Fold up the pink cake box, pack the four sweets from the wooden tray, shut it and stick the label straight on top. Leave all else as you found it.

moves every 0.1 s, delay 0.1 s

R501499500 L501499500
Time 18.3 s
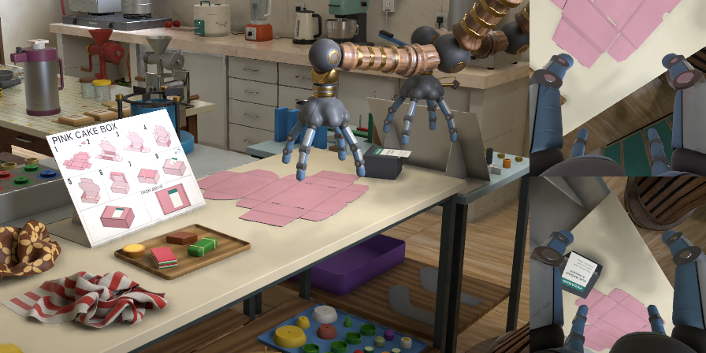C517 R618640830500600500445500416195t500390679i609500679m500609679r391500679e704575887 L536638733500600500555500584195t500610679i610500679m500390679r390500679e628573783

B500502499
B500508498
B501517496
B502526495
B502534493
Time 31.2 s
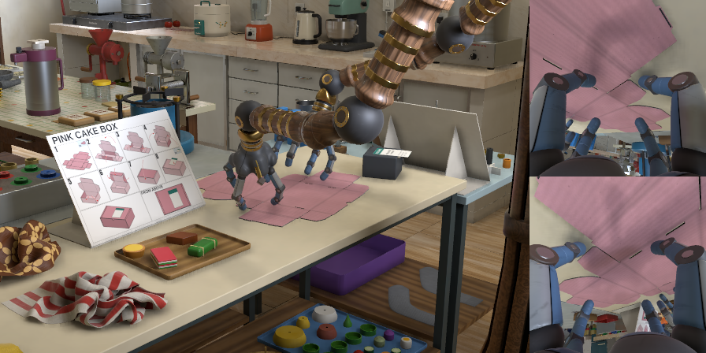C517 R526670838463589474462460417154t500414679i588500679m500588679r412500679e636563812 L492672779503589546447540425108t500563678i565500679m500435679r435500679e551593664

hold
Rt500494500
R502502497 L503502500t500506501
R504500491t500494500 L509501502
R507499484t500494500 L515500502
R511500478498501501500e520509500 L517500495501501498500t500504501
R515500476497503501500e525511500 L515501487501502498500
R517500474497503501500t500500501 L513501482501503499500t500503501
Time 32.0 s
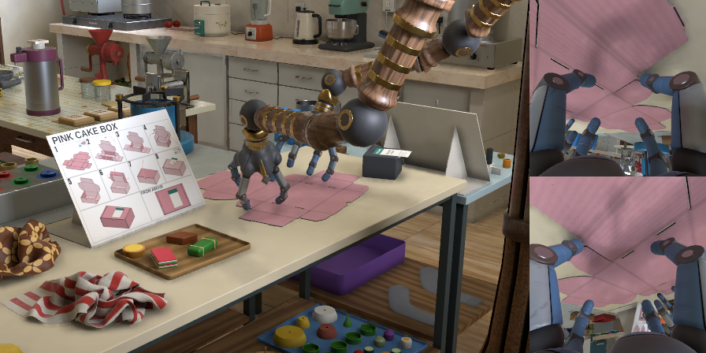C517 R529669832463589475461460417159t500408679i588500679m500588679r412500679e647568813 L496671779504589546446541426111t500566679i565500679m500435679r435500679e556595662

R517501474498503500500 L512501479501503499500
R517501474498504500500t500502501 L510501479501503499500t500503501
R516501474497504500500t500502500 L510502480500503499500
R516501474497503500500t500502500 L510502480500503498500
R516501474498503500500t500502500e521511491 L510502480500504498500t500503500
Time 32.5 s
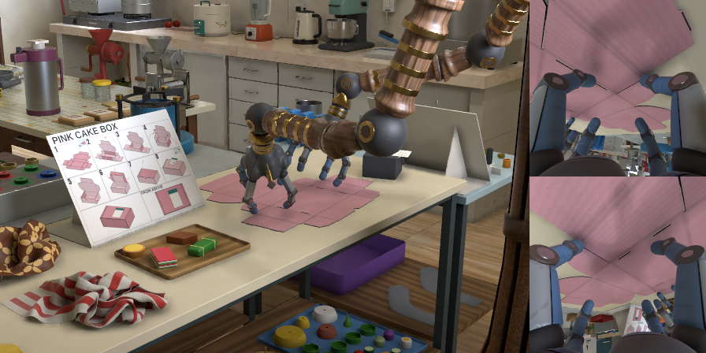C517 R536669820461589477456460420158t500410680i588500679m500588679r412500679e660574810 L501671770507589546442541429110t500565679i565500679m500435679r435500679e564599658

R516501474498503500500e521511490 L511502480500504499500
R516500475498503500500t500501499e520511488 L511502480500503499500
R516500474498504500500t500501499e519512486 L511501480500503499500
R515500474499504500500e519512485 L511501480500503499500
R515500475499503500500e518511485 L511502480500503499500
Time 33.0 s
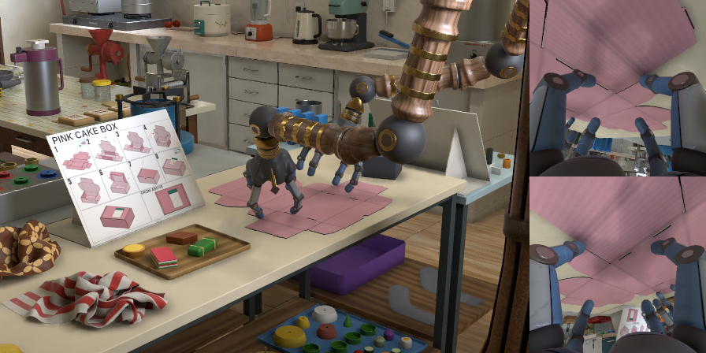C517 R545669808459589478451459423156t500412679i588500679m500588679r412500679e673581803 L506671759510589545438541433110t500565679i565500679m500435679r435500679e574601654

R514500477499503500500e516509486 L510502481500503499500
R509499485 L507501488
L503501495
Rt500500501
hold
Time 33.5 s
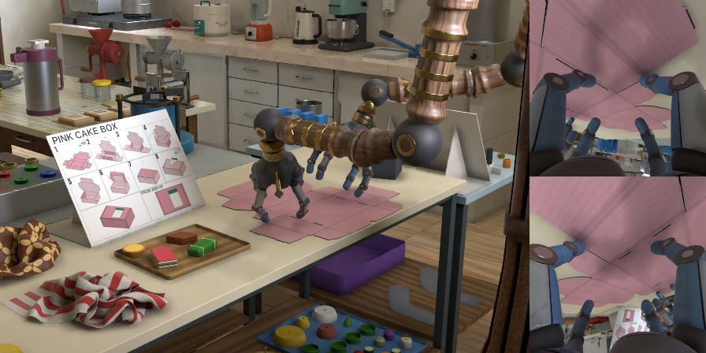C517 R550669799458589480448459425156t500412678i588500679m500588679r412500679e681585797 L510671752512589545435541436110t500565679i565500679m500435679r435500679e581603653

hold
R500500499
B496500500
B483501500
Rt500499500 B468501500
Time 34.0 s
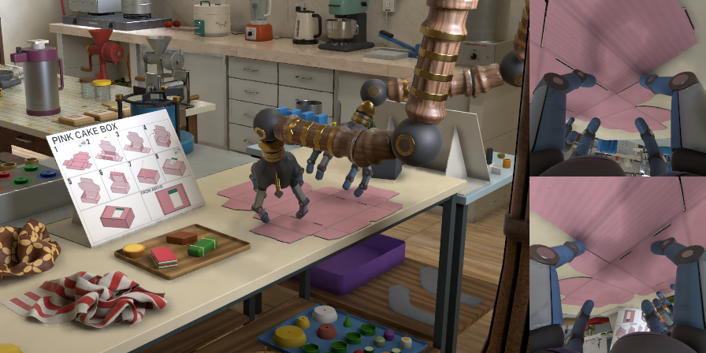C517 R550669799459589480448459425155t500413679i588500679m500588679r412500679e681585797 L510672752512589545435541436109t500564679i565500679m500435679r435500679e582602653

R504499494499500501500 B457502499
Rt500497500 Lt500506501 B456502499
B464501499
Rt500499500 B481500500
Lt500498500
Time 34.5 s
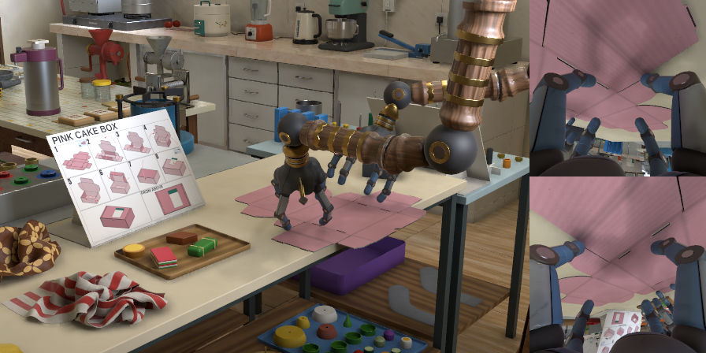C517 R566668783458589480448459425156t500412679i588500679m500588679r412500679e696585783 L526671737512588545435541436113t500568679i565500679m500435679r435500679e597603639

Rt500501500 Lt500497499
Lt500497499
hold
Rt500495500 Lt500503501
Rt500494500
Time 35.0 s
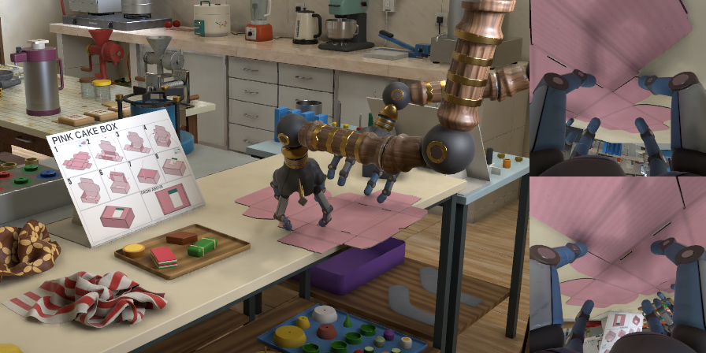C517 R565669785460589480447460425152t500416679i588500679m500588679r412500679e695585783 L525672738512589544435541435107t500562678i565500679m500435679r435500679e596602639

Rt500494499 Lt500503501
hold
Rt500495499
R500500500500500500500 L500500500500500500500t500503501
hold
